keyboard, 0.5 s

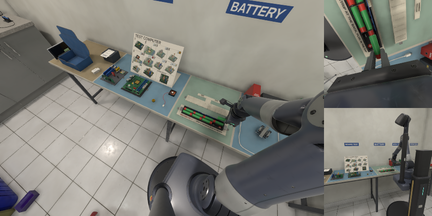R 384 586 281, 13 98 16, 46 -20 86, 17. Base. Head 36 58. Camera 1480, 0 85 53, 100 0 0

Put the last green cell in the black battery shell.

> a9 f31 s11 k3 q1 x5
